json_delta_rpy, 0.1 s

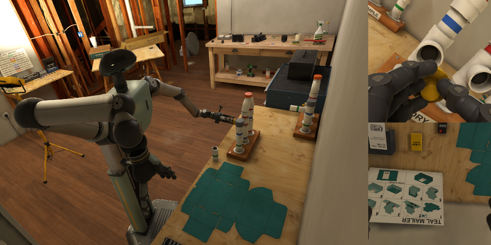R 405 -496 545, 16 -1 -99, 14 99 1, 126, tips 0 -75 145, 23 74 147, 0 74 147, -23 74 147. L 567 548 128, 95 -29 -5, -22 -80 56, 11, tips 0 17 145, 23 -1 144, 0 -12 147, -23 -7 146. Base. Camera 665 -900 1102, -27 79 -55, 96 24 -13

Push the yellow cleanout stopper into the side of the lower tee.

{"left": {"position": {"x": 9.2, "y": -0.7, "z": -0.2}, "rotation": {"roll": 1.1, "pitch": -1.2, "yaw": 0.1}, "grip": 0.00, "thumb": {"thumb_x": 0.0, "thumb_y": 1.0, "thumb_z": 0.5}, "middle": {"middle_x": 0.0, "middle_y": -1.0, "middle_z": 0.5}, "ring": {"ring_x": 0.0, "ring_y": -1.3, "ring_z": 0.8}}}
